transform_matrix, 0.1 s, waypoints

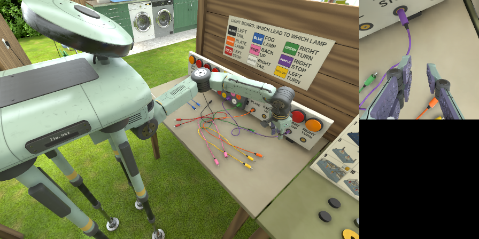R 766 -359 929, 32 -11 -94, -40 -92 -3, 24. Base. Camera 44 -544 1559, 43 60 -68, 81 -59 -1
matrix: 0.858 -0.401 0.321 0.766 -0.387 -0.916 -0.109 -0.359 0.338 -0.031 -0.941 0.929; gripper: 0.024
base: 0.000 0.000 0.000

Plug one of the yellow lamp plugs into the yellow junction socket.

matrix: 0.557 -0.806 0.201 0.696 -0.790 -0.589 -0.173 -0.345 0.258 -0.063 -0.964 0.926
